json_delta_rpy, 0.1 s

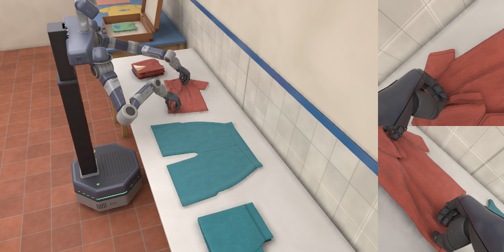R 480 -214 19, 3 1 -100, 100 0 3, 20, tips 15 29 124, 21 65 125, 4 64 125, -13 65 122, -27 67 110. L 638 35 27, -9 0 -100, -100 1 9, 0, tips 16 -45 121, 21 -54 124, 4 -56 124, -13 -52 122, -28 -55 109. Base. Camera -13 -1881 1226, 27 74 -62, 94 -33 1

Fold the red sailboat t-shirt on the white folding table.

{"right": {"thumb": {"thumb_x": 0.2, "thumb_y": 1.3, "thumb_z": 0.1}, "middle": {"middle_x": -0.1, "middle_y": -1.0, "middle_z": 0.0}, "ring": {"ring_x": 0.0, "ring_y": -2.5, "ring_z": 0.0}, "little": {"little_x": 0.0, "little_y": -2.4, "little_z": 0.0}}}
